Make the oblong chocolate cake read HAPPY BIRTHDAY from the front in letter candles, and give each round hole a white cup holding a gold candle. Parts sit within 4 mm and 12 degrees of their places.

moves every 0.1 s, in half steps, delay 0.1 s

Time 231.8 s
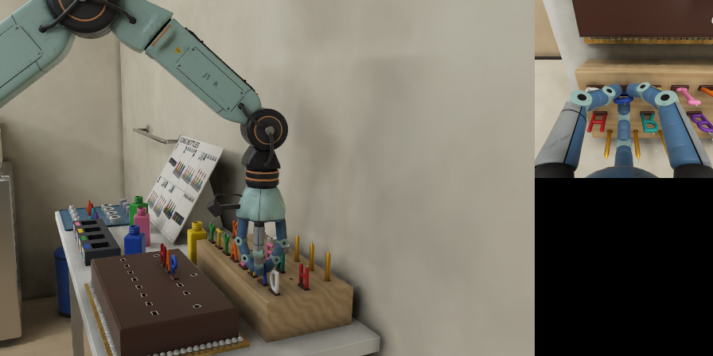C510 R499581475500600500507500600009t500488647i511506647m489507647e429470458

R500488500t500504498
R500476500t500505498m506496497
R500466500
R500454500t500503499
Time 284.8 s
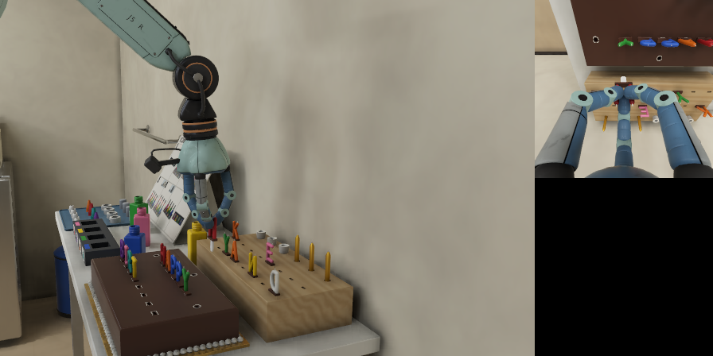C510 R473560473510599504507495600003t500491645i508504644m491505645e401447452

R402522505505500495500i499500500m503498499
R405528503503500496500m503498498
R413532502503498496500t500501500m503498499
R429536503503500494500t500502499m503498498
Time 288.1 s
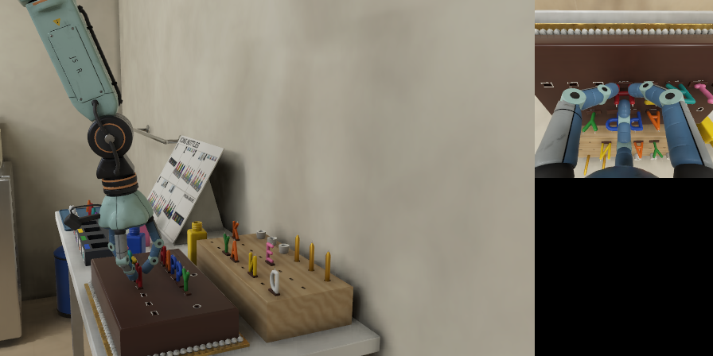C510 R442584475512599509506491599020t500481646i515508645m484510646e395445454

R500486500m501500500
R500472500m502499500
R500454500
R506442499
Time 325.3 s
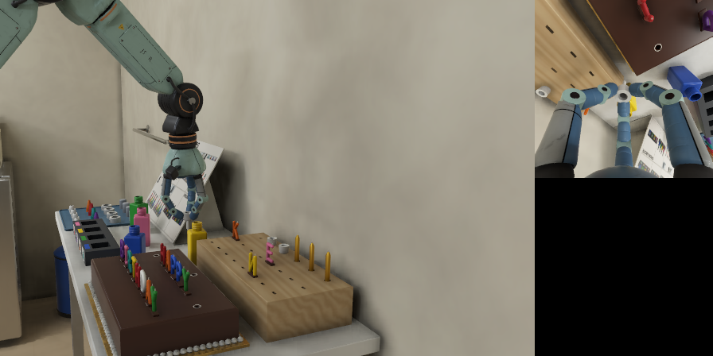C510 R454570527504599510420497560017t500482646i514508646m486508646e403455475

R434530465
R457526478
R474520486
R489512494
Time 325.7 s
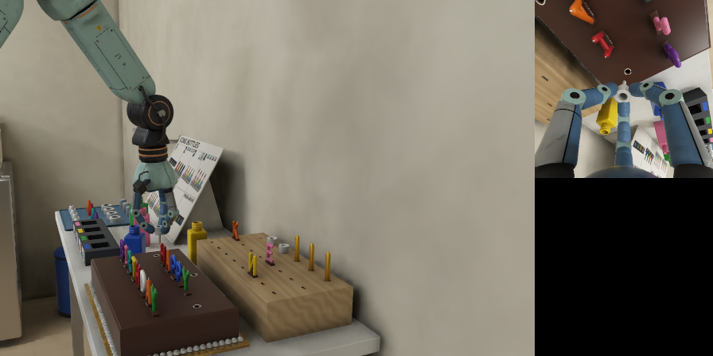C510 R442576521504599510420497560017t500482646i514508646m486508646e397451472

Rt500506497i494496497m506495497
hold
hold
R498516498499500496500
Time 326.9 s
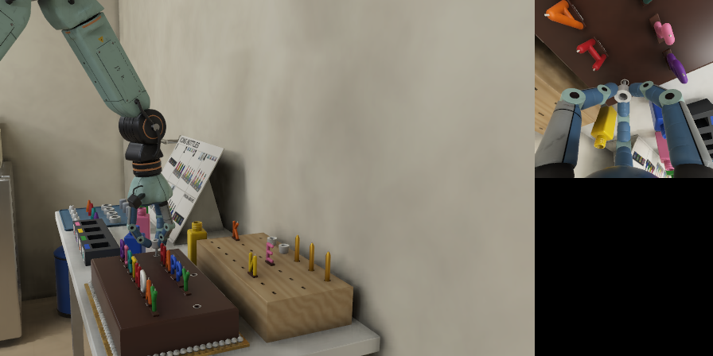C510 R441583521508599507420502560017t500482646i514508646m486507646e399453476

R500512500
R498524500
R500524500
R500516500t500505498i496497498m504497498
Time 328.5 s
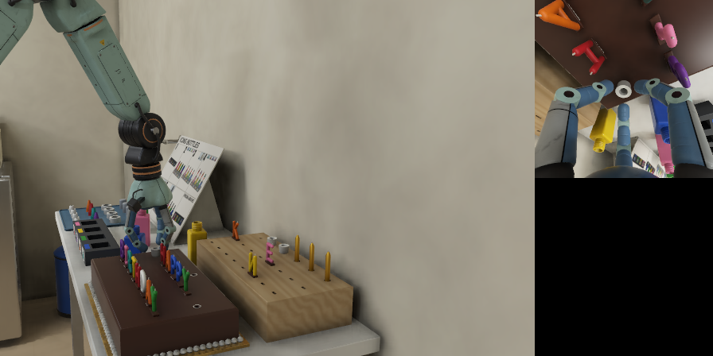C510 R440584521508599507420502560034t500475647i521512647m478512646e400454477

R535450509
R568468517
R592482524498500502500
R601490526
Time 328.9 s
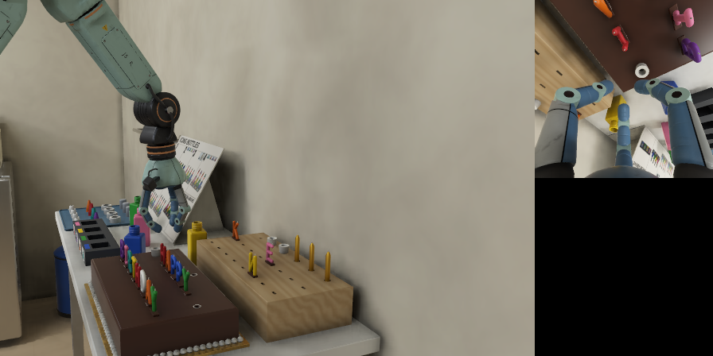C510 R451574523508599507420502560034t500476647i521512647m478512646e399452474

R602494524498500500500
R604496524
R601498526498500500500
R603500526
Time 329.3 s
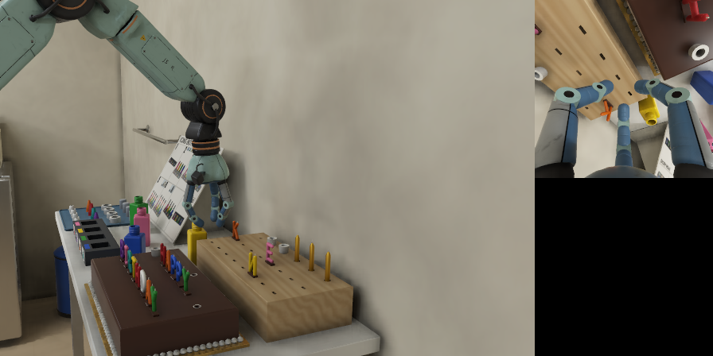C510 R473573528507600505420502560034t500476647i521512647m478512646e411462478

R603504526
R600506523498500500500
R586510520
R570512517
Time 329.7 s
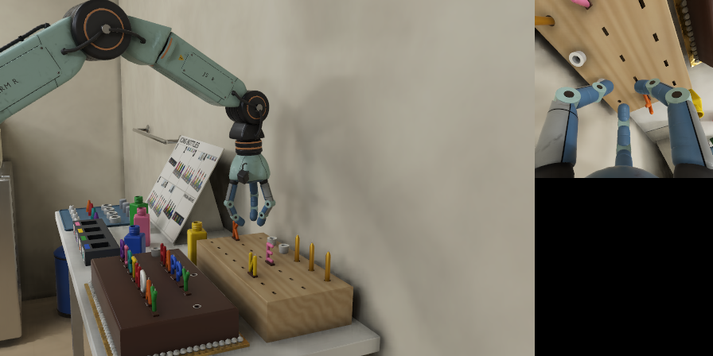C510 R495574533506600503420502560034t500475647i521512647m478512646e424478484

R549514513
R529516508500502498500
R514510504
hold
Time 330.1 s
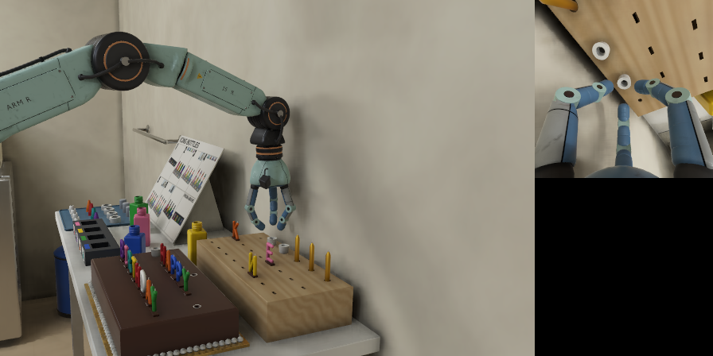C510 R504577536506600503420503560034t500475647i521512647m478512646e431491487

hold
hold
R500512502
R498526502
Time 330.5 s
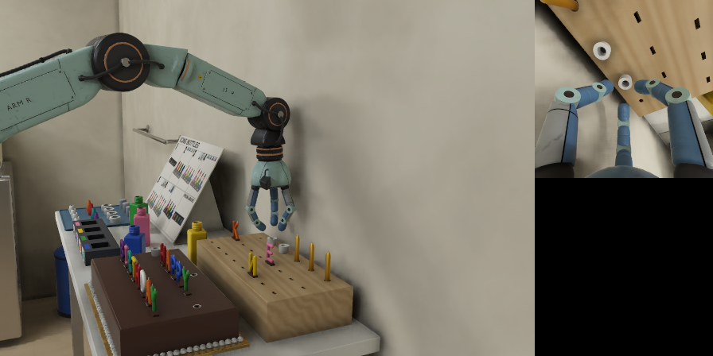C510 R504577536506600503420503560034t500475647i521512647m478512646e431491487

R498534500
R500532500t500506500i496497500m505498500
R500526500m509495500
R500516500t500506500i496497500
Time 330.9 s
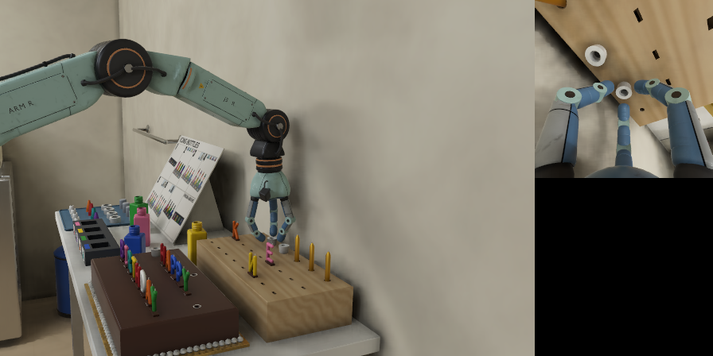C510 R504584536506600503420503560030t500478647i520511647m480512646e432493487

Rt500505500i495498500m504498500
Rt500502500i498499500
Rt500504498i495498498m504498498
R500502500t500506497i493496496m508495496
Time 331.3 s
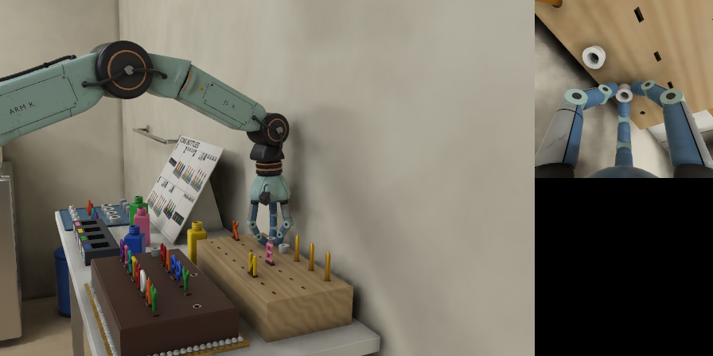C510 R504585536506600503420503560020t500483647i516510647m485509647e432494488

hold
R500500500t500506498i493495497
R500494500
R500486500
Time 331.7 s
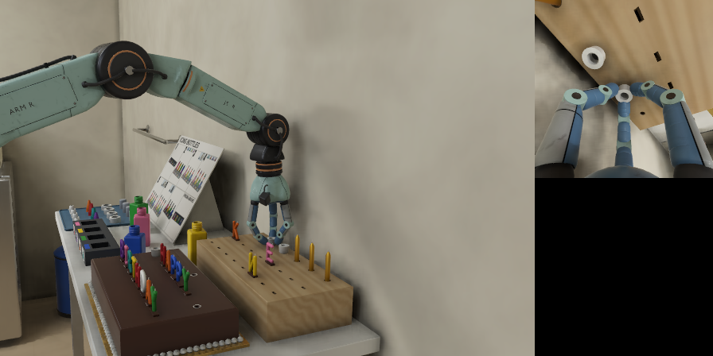C510 R504585536506600503420503560018t500484646i515509646m486508646e432494488

R500476500
R500466500
R500454500
R496446497
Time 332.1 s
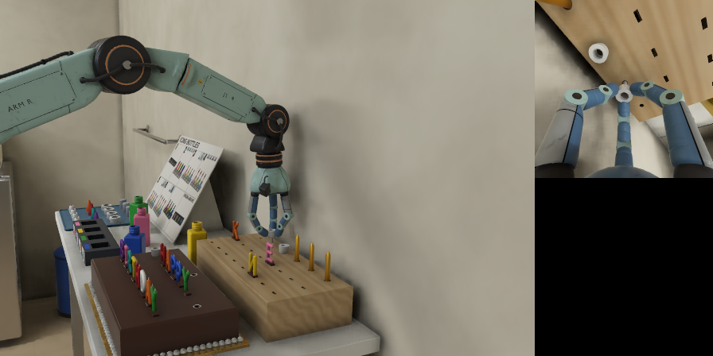C510 R504579536507600503420503560017t500484647i515509646m486508646e432492487

R479454477500510500500
R460464454500522502500
R446474438500532502500t500506497
R437482427498540502500i492496496m508495496
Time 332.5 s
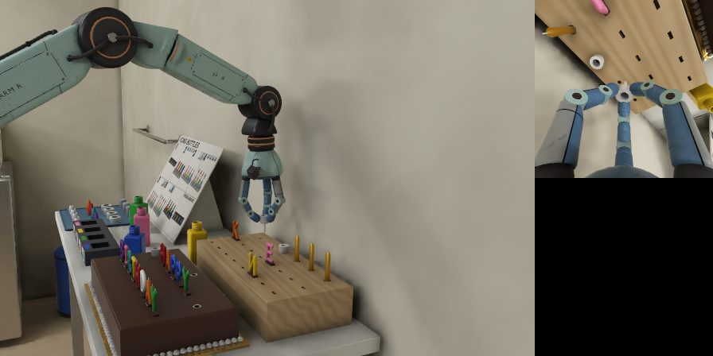C510 R498570529507600503428503569017t500484647i515509646m486508646e427481483

R433490424498544502500
R433496426498544502500
R435502427498544502500
R435506425498546502500
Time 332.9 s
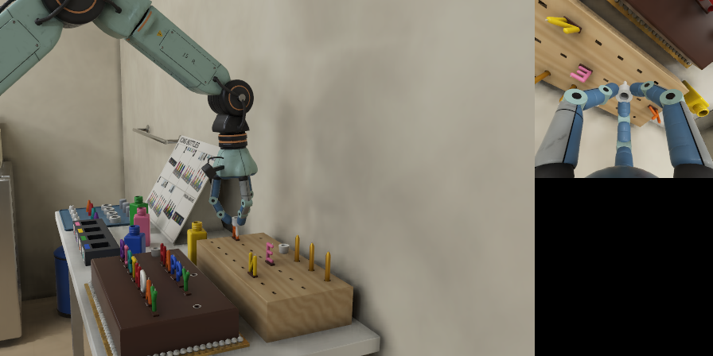C510 R484568513507600500454503588017t500484646i515509646m486508646e417464474

R435512425498546502500
R439516431500544500500
R449524445500544500500
R461528456498542500500
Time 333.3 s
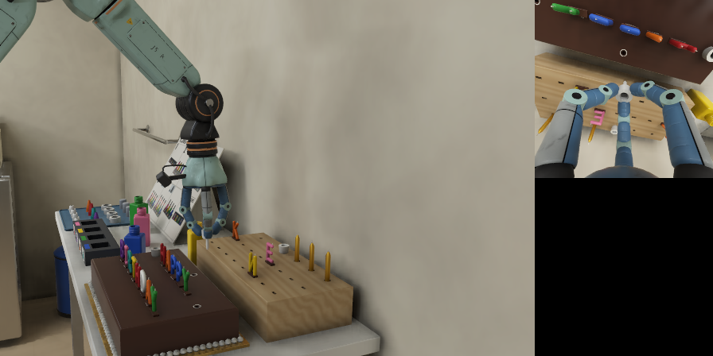C510 R470571497507600499486502599017t500484646i515509646m486508646e408455466

R477528473498532502500
R489524488498518502500
R497516496
R498506498500502500500
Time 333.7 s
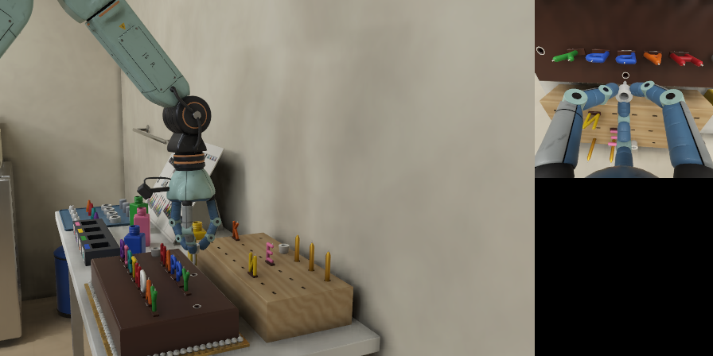C510 R466577492506600496506503600017t500484646i515509646m486508646e407454465

Ri493495496
hold
R500502502
R498514500
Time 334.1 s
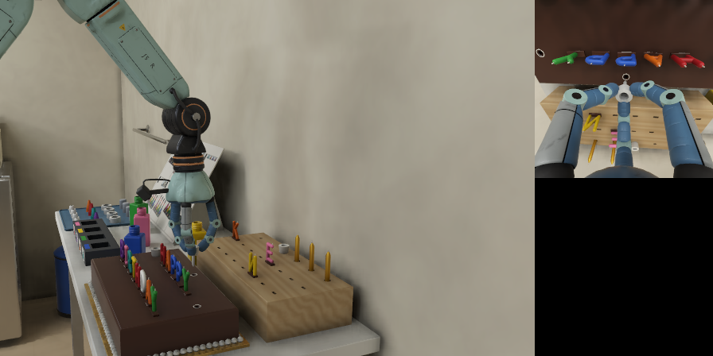C510 R466577492506600497507503600017t500484646i515509646m486508646e407454465

R498526500502500500500
R502522500
R504512501
R502510500
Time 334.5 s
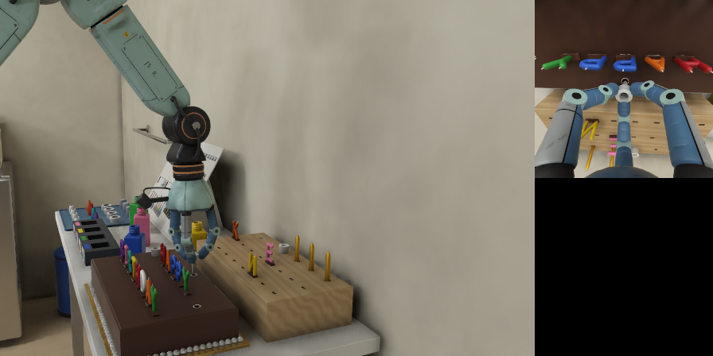C510 R466582492506600497507502600017t500484646i515509646m486508646e409455466

R500510500
R498506500
hold
R500500500
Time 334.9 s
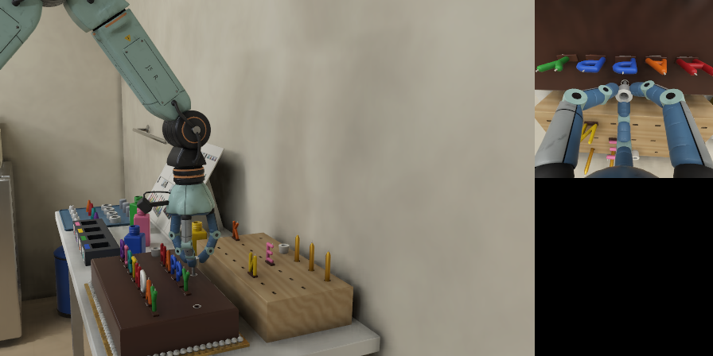C510 R466583492506600497507502600017t500484646i515509646m486508646e411456466

hold
R500502500
R500512500
R500522500
R500522500
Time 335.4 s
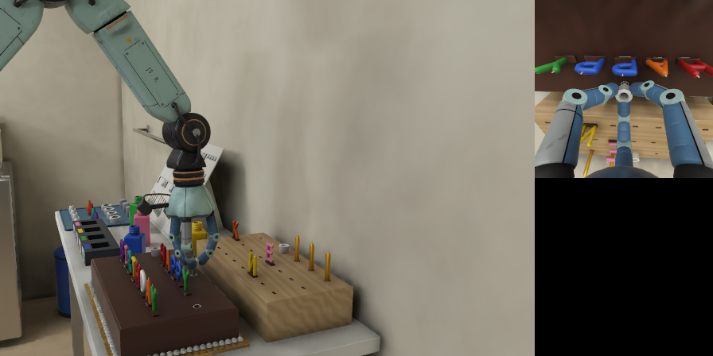C510 R466585492506600497507502600017t500484646i515509646m486508646e411457467

R500516500t500505498i495496498m505496498
R500508500t500502499i498499499m502499499
Rt500499500i501501500m499501500
Rt500497500i503502500m497502500
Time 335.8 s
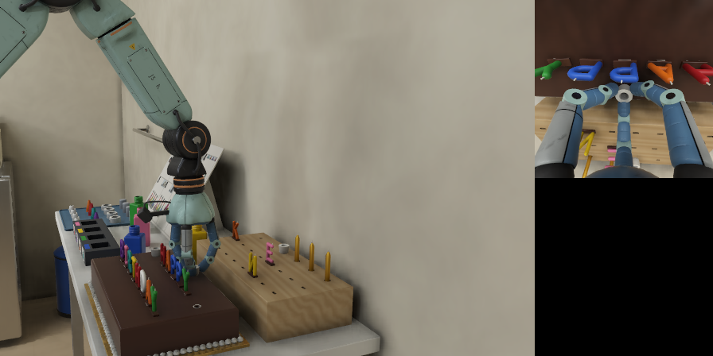C510 R466588492506600497507502600018t500483647i516509646m486508646e413459468

Rt500495500i504502500m496502500
Rt500492500i506504500m493504500
Rt500494500i504502500
Rm496502500
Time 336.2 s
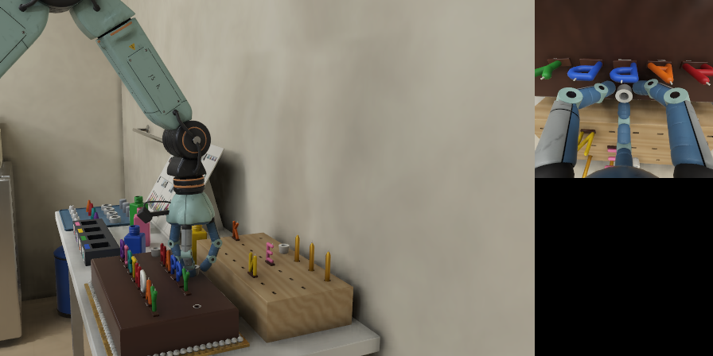C510 R466588492506600497507502600030t500477647i520512646m481511646e413459467

R500498500
R500488500
R500472500
R500452500
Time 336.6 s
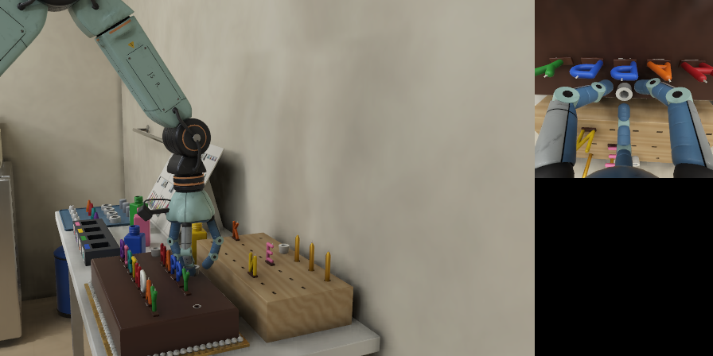C510 R466586492506600497507502600034t500475647i522512646m479513646e413458467

R504440503500498500500
R520440513500490500500
R541446528500480502500
R561462540500468502500
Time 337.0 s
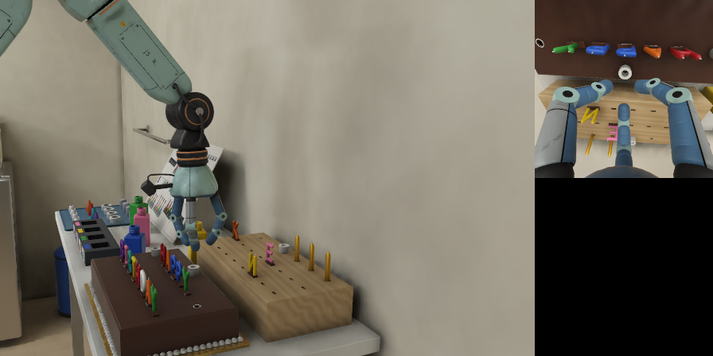C510 R469573494506600498502502600034t500475647i522512646m479513646e407454464

R574476550500458500500
R581486555500454500500
R580492553500456500500
R582500553502456500500
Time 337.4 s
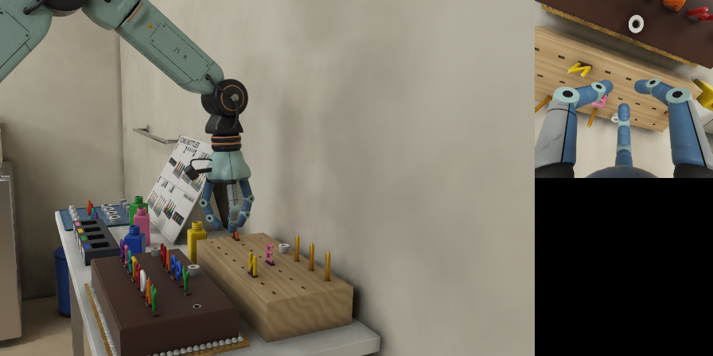C510 R485568505506600499471503596034t500475647i522512646m478512646e414460469

R582504553502456498500
R578512553500456498500
R574518550500456498500
R561526540503456496500
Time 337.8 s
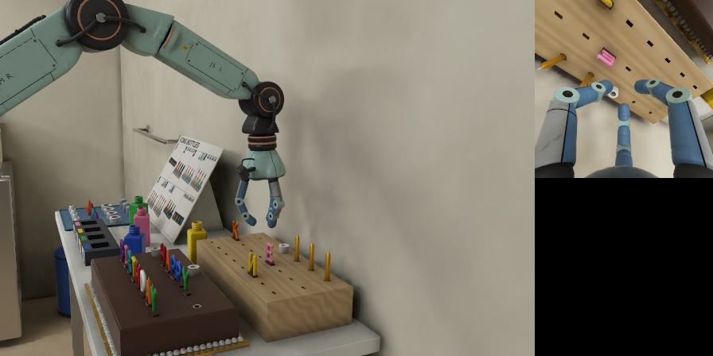C510 R502569516505600501441503581034t500475647i522512646m478512646e426474476

R546530530503456496500
R526530518500468498500
R513524508500482498500
R504514503
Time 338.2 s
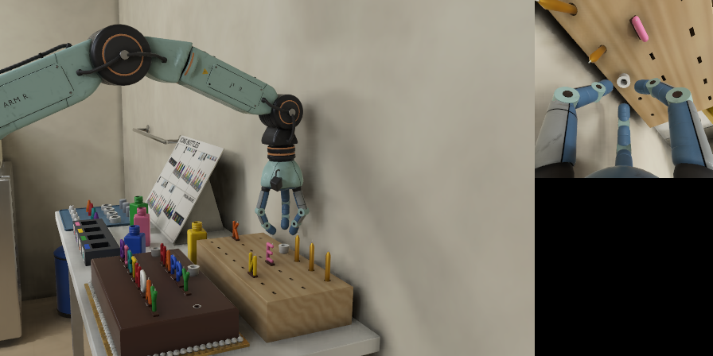C510 R510576522505600502421503562034t500475647i522512646m478512646e434488480

hold
R500500500
hold
R500502500
R500512500
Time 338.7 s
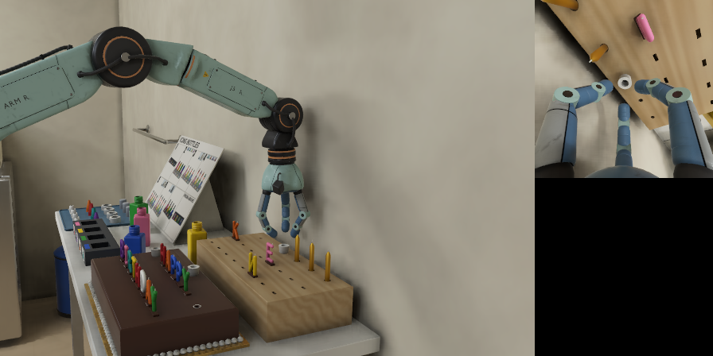C510 R511577522506600503420503560034t500475647i522512646m478512646e434489480

R500526500
R500534500
R500532500t500505500i495498500m504498500
R500524500i492495500m508495500
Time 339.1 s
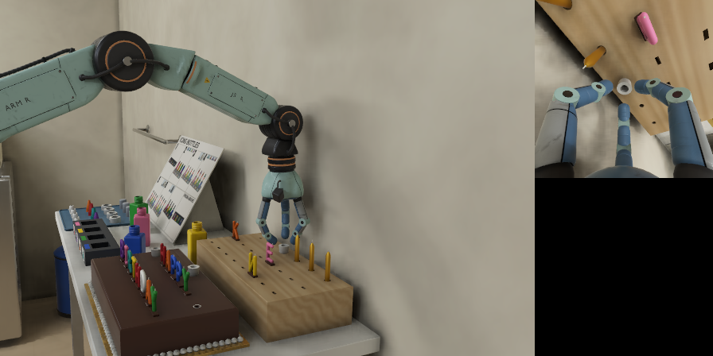C510 R511581522506600503420503560034t500475647i522512646m478512646e435491481

R500518498t500505500i496498500
Rt500505500i496498500m504498500
R500502500t500505500i497498500m503499500
Rt500502499i497498499m502499499
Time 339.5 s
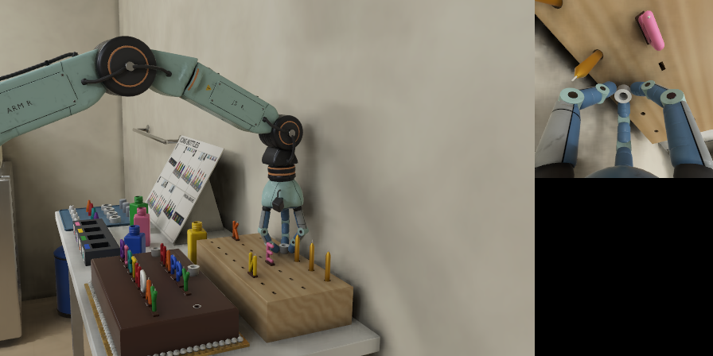C510 R511585522506600503420503560021t500480647i516509646m485508646e436493481

Rt500504498i493496497m507496497
Rt500505497i492495495m508494495
Rt500506497i492495496m508495496
R500494500t500505498i494496497m506496497
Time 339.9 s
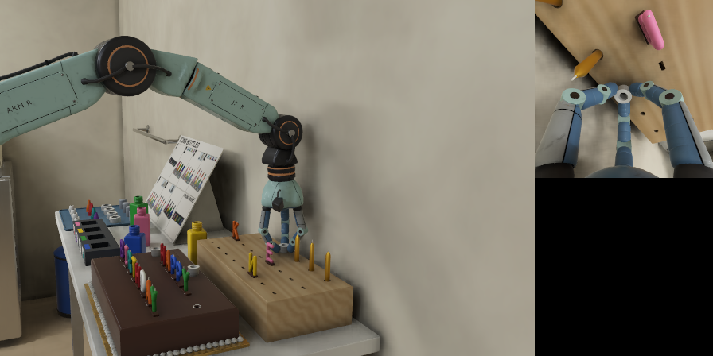C510 R511585522506600503420503560017t500482646i514508646m487508646e436493481

R500486500t500504498i495498498m504497498
R500476500
R500466500
R500454500t500504499i495497498
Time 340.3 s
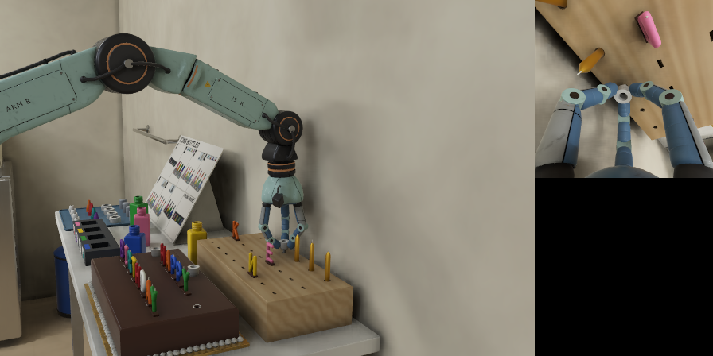C510 R511582522506600503420503560017t500482646i514508646m487508646e435491481

R498446498
R489442480
R479444461
R466456439
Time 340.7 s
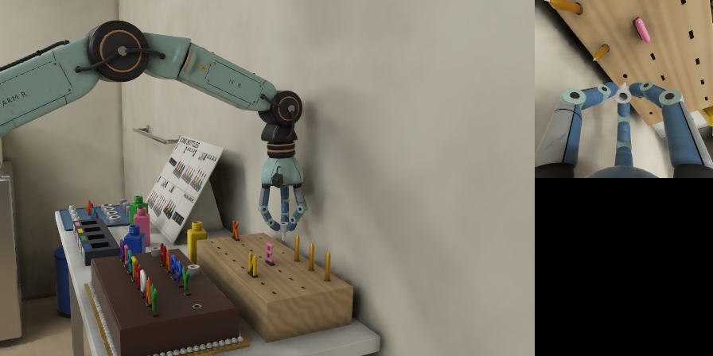C510 R510571521506600503420503560017t500482646i514508646m487508646e432485479

R456472423t500505498i495496498m505496498
R451482415
R451492413i494496497m506496498
R449500412t500506498i493496497m507496497
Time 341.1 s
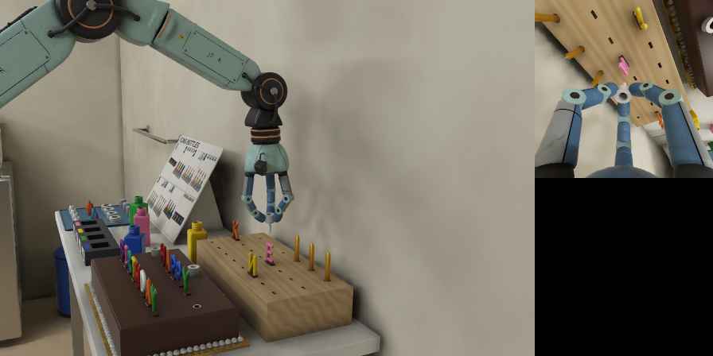C510 R501564505507600503420504560017t500482646i514508646m487508646e424469469

R449504412t500506497i493496496m507495496
R451506415
R451510415
R451514415
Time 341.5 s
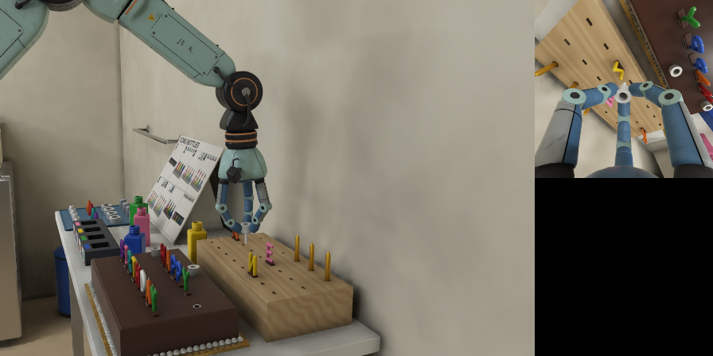C510 R490565486507600503420503560017t500482646i514508646m487507646e415458459

R451518415
R453522417
R456528421t500505498i494496497m505496497
R462530436t500506498m506495497
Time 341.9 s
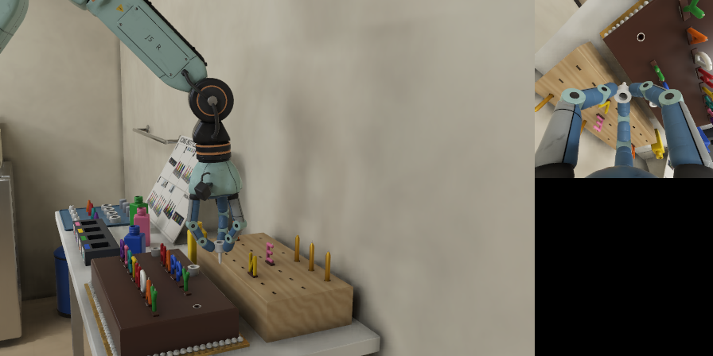C510 R479569467507600503420503560017t500482646i514508646m487507646e409452452

R472530452500500500500t500505498m505496497
R482528467i495497498m504496498
R490524483t500504498i496497498m504497498
hold
